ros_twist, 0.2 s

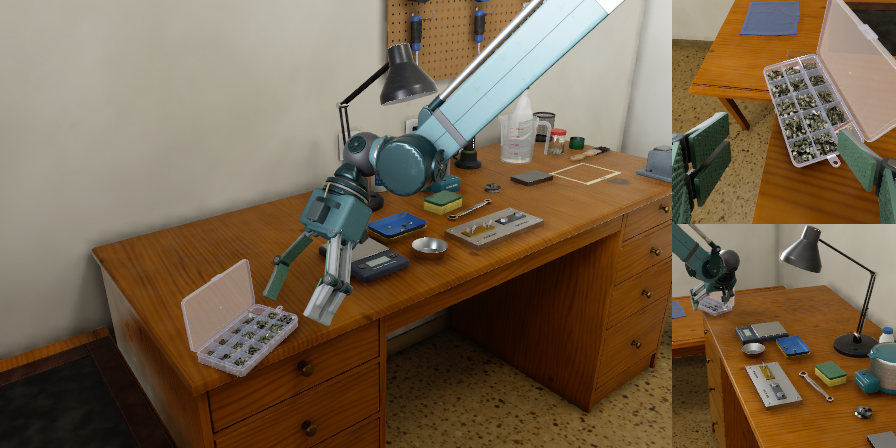R 1030 -218 812, 35 57 -74, 80 -60 -8, 123. Camera 783 647 1345, 17 -90 -39, -98 -18 -3

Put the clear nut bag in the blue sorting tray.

twist: {linear: {x: 0.026, y: -0.010, z: 0.000}, angular: {x: -0.15, y: 0.36, z: -0.57}}
gripper: {position: 0.084}
